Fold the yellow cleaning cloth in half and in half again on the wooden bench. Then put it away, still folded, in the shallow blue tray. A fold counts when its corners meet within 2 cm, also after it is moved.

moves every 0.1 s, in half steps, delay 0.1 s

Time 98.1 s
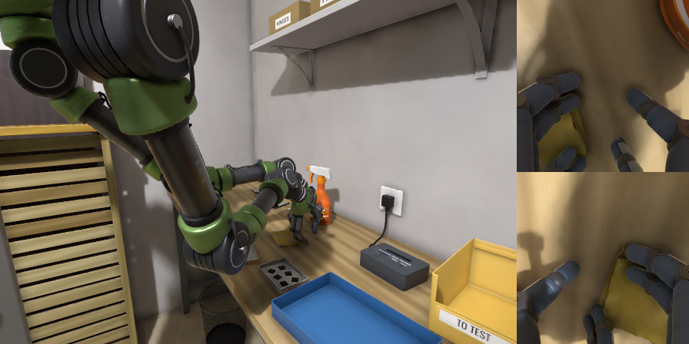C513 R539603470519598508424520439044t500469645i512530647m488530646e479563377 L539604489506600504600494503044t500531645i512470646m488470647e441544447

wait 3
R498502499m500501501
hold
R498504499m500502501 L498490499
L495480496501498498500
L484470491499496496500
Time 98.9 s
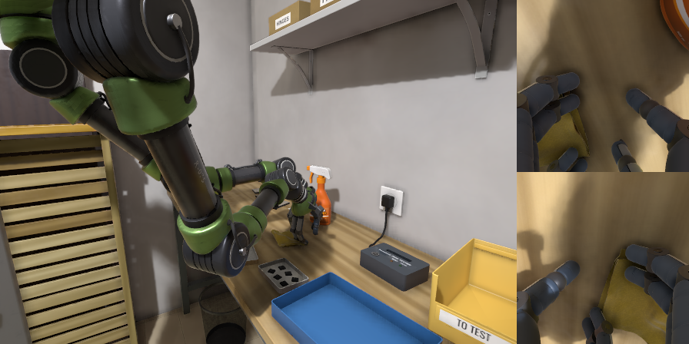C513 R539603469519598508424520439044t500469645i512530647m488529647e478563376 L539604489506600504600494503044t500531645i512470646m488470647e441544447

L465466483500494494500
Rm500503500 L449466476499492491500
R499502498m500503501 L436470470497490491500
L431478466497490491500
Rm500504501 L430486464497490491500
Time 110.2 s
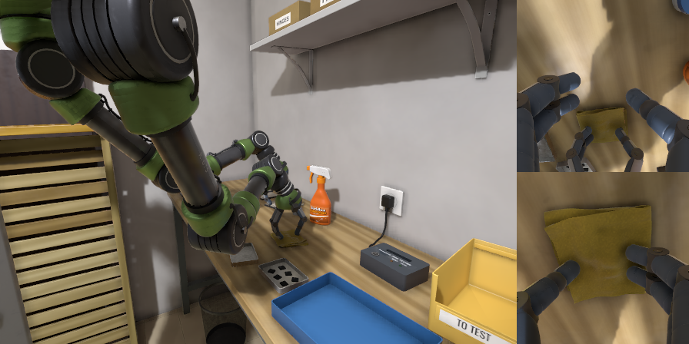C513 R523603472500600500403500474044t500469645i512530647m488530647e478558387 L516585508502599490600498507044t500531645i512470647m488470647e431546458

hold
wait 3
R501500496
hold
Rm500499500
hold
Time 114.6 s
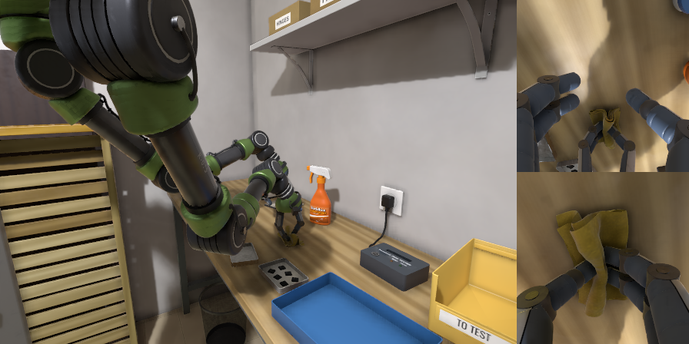C513 R523604472500600500403500474001t500488646i512506647m488506647e478558386 L516585508502599490600498507044t500531645i512470647m488470647e431546458

R499504498
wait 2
R499492498
R499480498
R499460498
R499442498
R499434498
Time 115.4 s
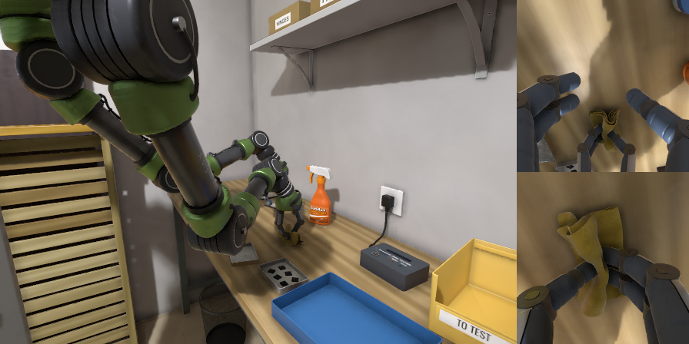C513 R523602472500600500403500474000t500488645i512506647m488506647e478558386 L516585508502599490600498507044t500531645i512470647m488470647e431546458

R499436498t500516493
R500456500
R500476500
hold
hold
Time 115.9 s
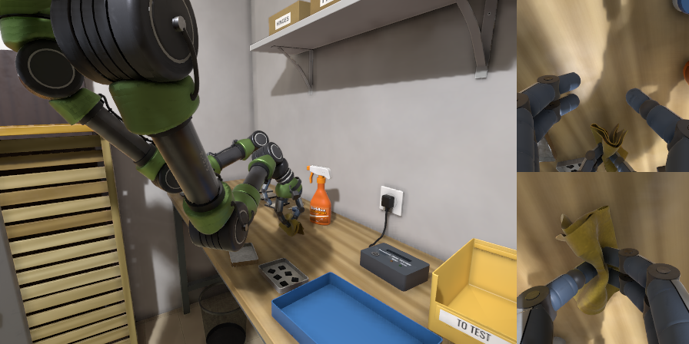C513 R523592472500600500403500474000t500488645i512506647m488506647e478557388 L516585508502599490600498507044t500531645i512471647m488470647e431546458

R499498498
hold
R502492488500504500500
R505482470500510500500
R509468444500520500500
R515458417500530500500
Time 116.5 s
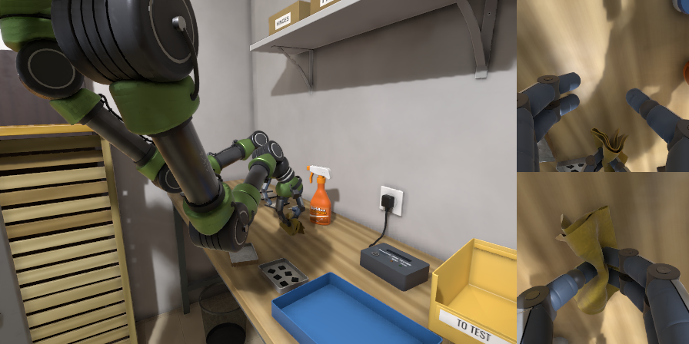C513 R523590470500600500403500477000t500488645i512506647m488506647e478557388 L516585508502599490600498507044t500531645i512470647m488470647e431546458

R520458393501538498500
R521466377500542500500
R523478371500544500500
R523486369500546500500
R524492367500546500500
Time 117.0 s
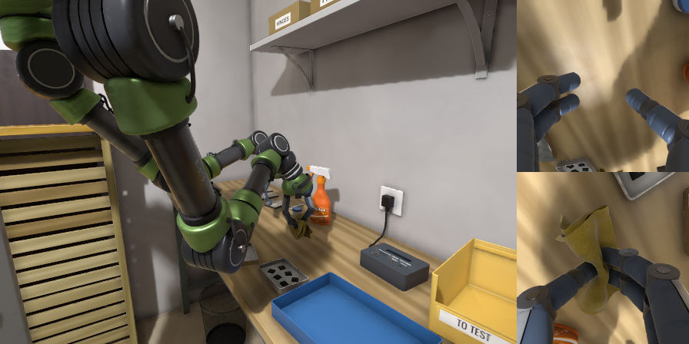C513 R527583448500600501400500504000t500488645i512506647m488506647e478562377 L516585508502599490600498507044t500531645i512470647m488470647e431546458

R524494367500546500500
R524496367500546500500
R523498369501546498500
R523500369501546496500
R521500369502546494500
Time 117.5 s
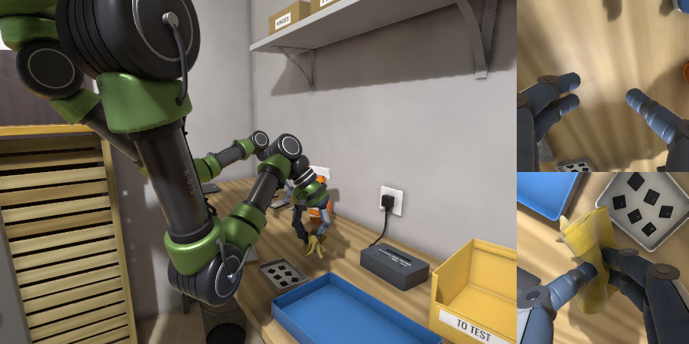C513 R532582421501600502406500535000t500488645i512506647m488506647e475567363 L516585508502599490600498507044t500531645i512470647m488470647e431546458

R521502369502546494500
R521502370504546495500
R521506370504546495500
R521508370504546495500
R522516373501544496500
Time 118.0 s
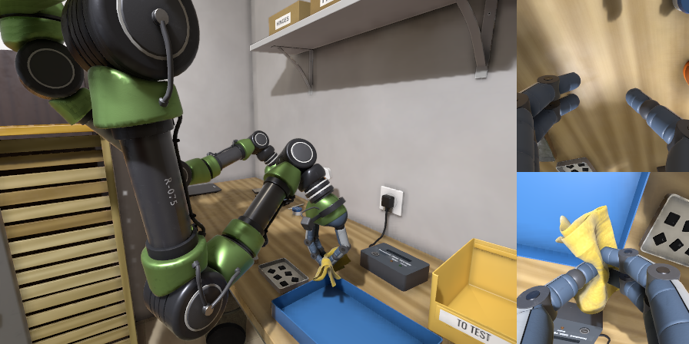C513 R537583395505600504423501563000t500488645i512505647m488506647e469570350 L516585508502599490600498507044t500531645i512470647m488470647e431546458

R522524379498542499500
R518532395497538503500
R513534416496530505500
R508528446497520503500
R505516470
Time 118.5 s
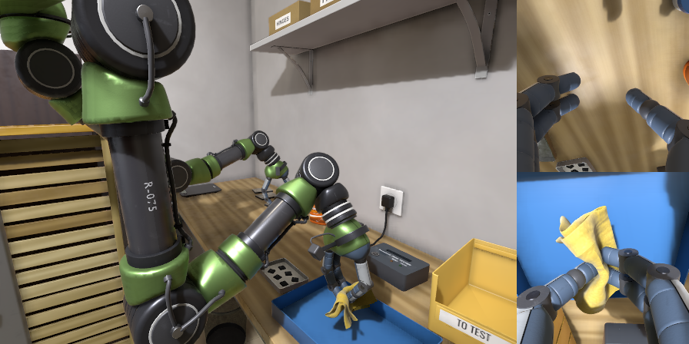C513 R541589373505600503442501582000t500489645i512505647m488506647e463570343 L516585508502599490600498507044t500531645i512470647m488470647e431546458

hold
hold
R498498499
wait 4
R498498501
hold
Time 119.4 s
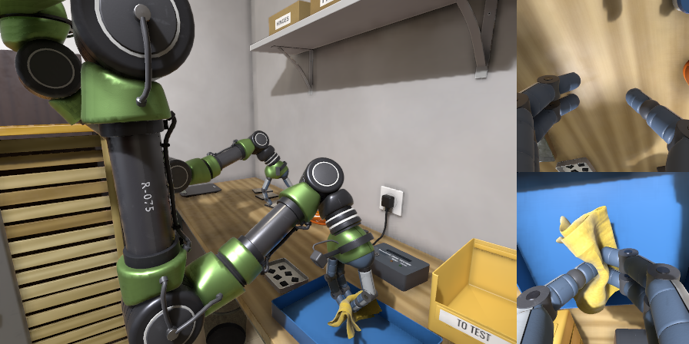C513 R541590371505600501444501583000t500489645i512505647m488506647e462570342 L516585508502599490600498507044t500531645i512470647m488470647e431546458

hold
hold
R498514499499500502500
R498528499498500506500
R498540499498500508500
R498540499498500508500
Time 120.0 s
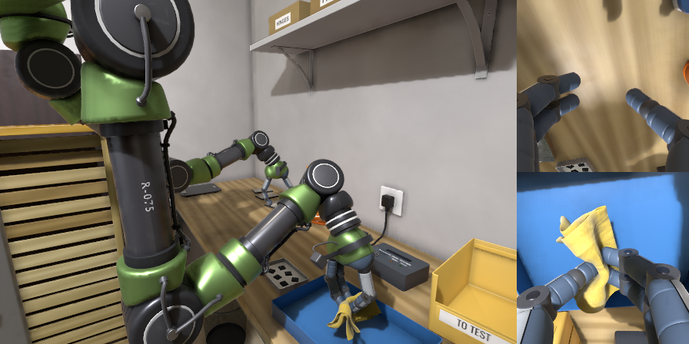C513 R541592371504600501444501583000t500489645i512505647m488506647e462570342 L516585508502599490600498507044t500531645i512470647m488470647e431546458

R498536501
R495530503
R494524505
R494522505
R494522505
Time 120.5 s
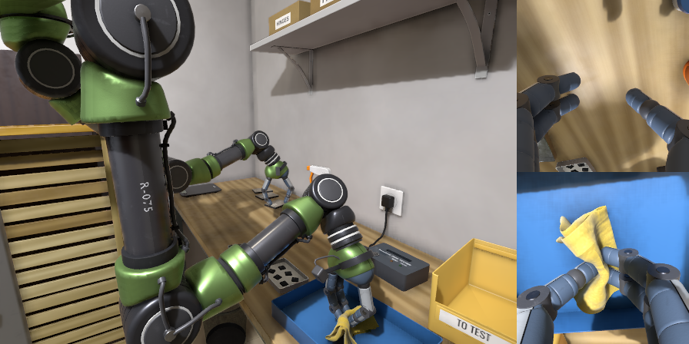C513 R541599371500600500444500583000t500489645i512505647m488506647e462570342 L516585508502599490600498507044t500531645i512470647m488470647e431546458

R494520505
R495514503
hold
hold
hold
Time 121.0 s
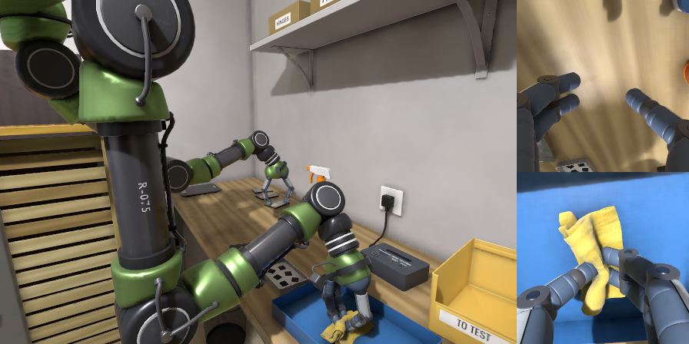C513 R540603372500600500444500583000t500489645i512505647m488506647e461570341 L516585508502599490600498507044t500531645i512470647m488470647e431546458

Rt500515493i500488494m500487493
Rt500507496i500497497m500496496
Rt500491500i500514500m500513500
Rt500480501i500521500m500521500
Rt500477501i500525500m500525500
Rt500485500i500517500
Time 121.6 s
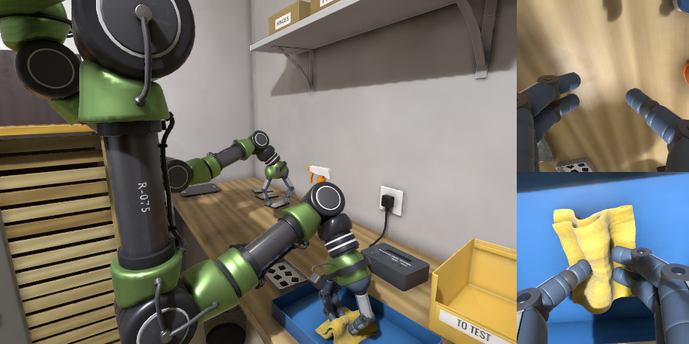C513 R540603372500600500444500583026t500476646i512520647m488520647e461570341 L516585508502599490600498507044t500531645i512470647m488470647e431546458

Rt500494500m500509500
Rt500499500i500503500m500503500
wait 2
R498484499
R501468498
R510444488
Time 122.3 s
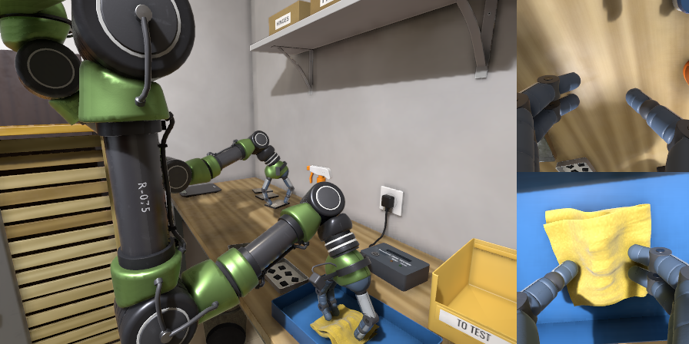C513 R540603372500600500444500583048t500467646i512532647m488532647e461570341 L516585508502599490600498507044t500531645i512470647m488470647e431546458

R522428475
R539422462501500498500
R549426450
R548440452501500498500
R540454458
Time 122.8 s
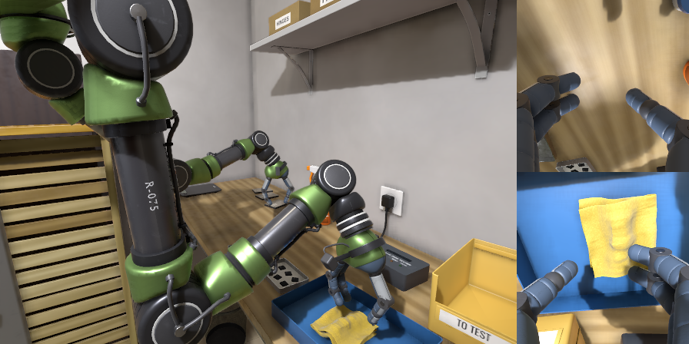C513 R545590367501600500444500583049t500467646i512532646m488532647e466570344 L516585508502599490600498507044t500531645i512470647m488470647e431546458

R523470474
R510484486
hold
hold
hold
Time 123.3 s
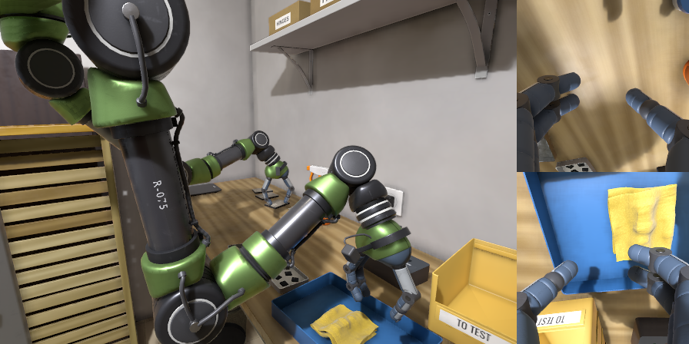C513 R551584362501600501444500583049t500467646i512532646m488532647e471570346 L516585508502599490600498507044t500531645i512470647m488470647e431546458

R489484501502500494500t500496500i500504500m500504500
R479466502504500489500t500488500i500513500m500513500
R466446502503500482500t500485500i500515500m500515500
R460434502504500480500
R461436503503500482500
R470448503504500487500
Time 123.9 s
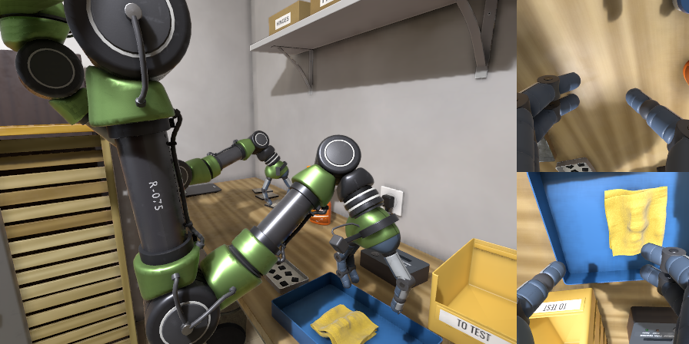C513 R547577362509600502444503583076t500453646i512546647m488545647e468570345 L516585508502599490600498507044t500531645i512471647m488470647e431546458

R480468502
R489484501501500496500m500501500
hold
hold
hold
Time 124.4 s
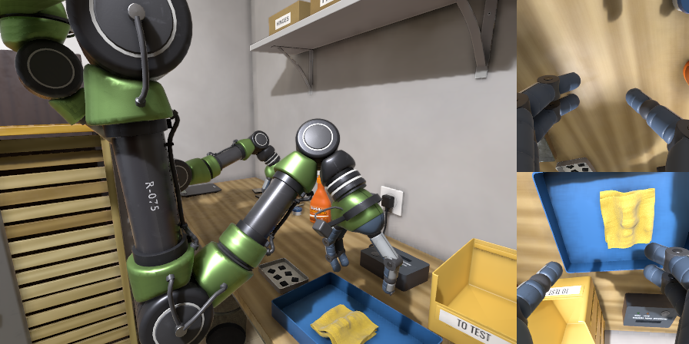C513 R543570363516599504445506583079t500451646i512547647m488548647e466570344 L516585508502599490600498507044t500531645i512470647m488470647e431546458

hold
hold
hold
hold
hold
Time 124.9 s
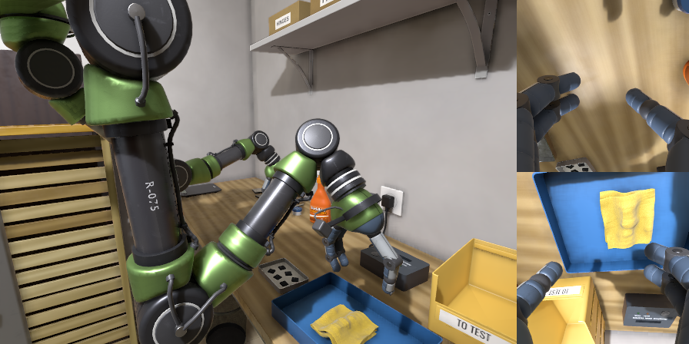C513 R543570363515599504445506583079t500451646i512547647m488548647e466570344 L516585508502599490600498507044t500531645i512470647m488470647e431546458

hold
hold
hold
hold
hold
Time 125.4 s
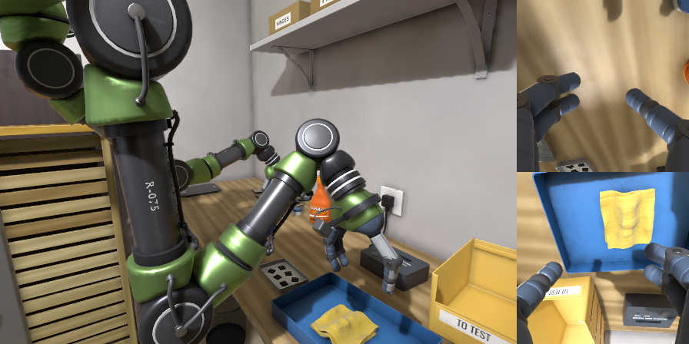C513 R543570363515599504445506583079t500451646i512547647m488548647e466570344 L516585508502599490600498507044t500531645i512470647m488470647e431546458

done
